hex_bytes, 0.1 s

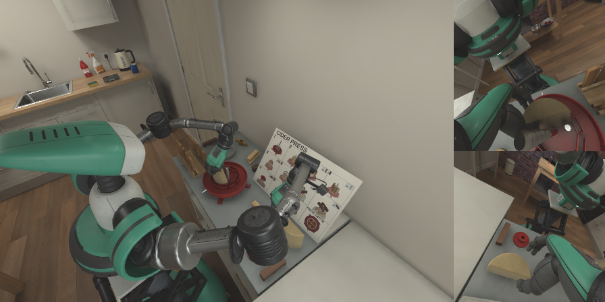R 138 693 428, 11 99 -9, -94 8 -33, 62, tips 15 8 124, 24 86 125, 6 85 125, -10 40 66, -21 39 59. L -126 666 679, 1 98 21, 75 -14 64, 33, tips 15 -21 124, 24 -73 126, 5 -67 125, -10 -43 56, -22 -41 51. Base. Camera 831, -7 64 76, 99 11 0

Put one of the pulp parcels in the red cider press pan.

8008008008008008005A38008008008008008008008008008008008008008008007ED816818824820824CD9800800800800800800800800800800800800800800800800800800
